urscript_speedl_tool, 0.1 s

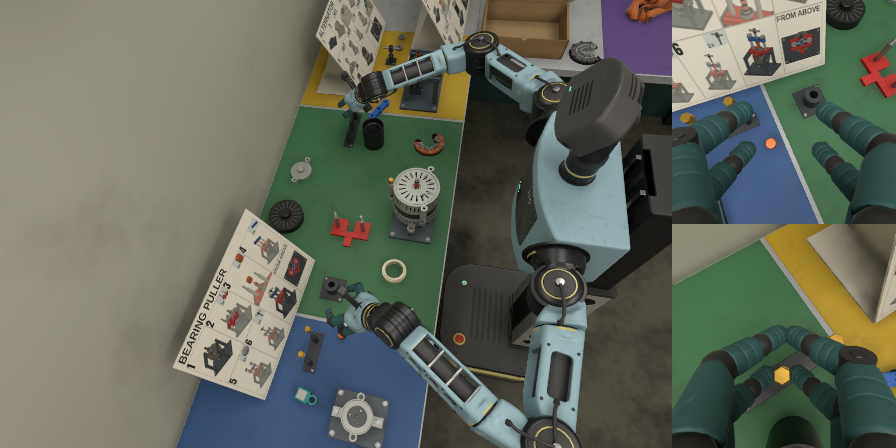R -93 1080 1027, -43 79 44, 72 0 70, 0, tips 19 -4 131, 19 8 131, -19 11 131, -19 -15 131. L -100 962 294, -53 74 41, 61 0 79, 47, tips 19 32 131, 19 -32 131, -19 -32 131, -19 32 131. Base. Camera 1198, -11 88 47, 99 12 0

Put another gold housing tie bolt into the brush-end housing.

speedl(in_tool([0.115, -0.001, -0.147, 0.00, 0.00, 0.00]), a=5) # right
rq_move(255) # right
set_thumb([0.000, 0.000, 0.000]) # right
set_index([0.000, 0.000, 0.000]) # right
set_middle([0.000, 0.000, 0.000]) # right
set_ring([0.000, 0.000, 0.000]) # right
speedl(in_tool([0.000, 0.000, 0.000, 0.00, 0.00, 0.00]), a=5) # left
rq_move(147) # left
set_thumb([0.000, 0.000, 0.000]) # left
set_index([0.000, 0.000, 0.000]) # left
set_middle([0.000, 0.000, 0.000]) # left
set_ring([0.000, 0.000, 0.000]) # left
set_base([0.000, 0.000, 0.00])
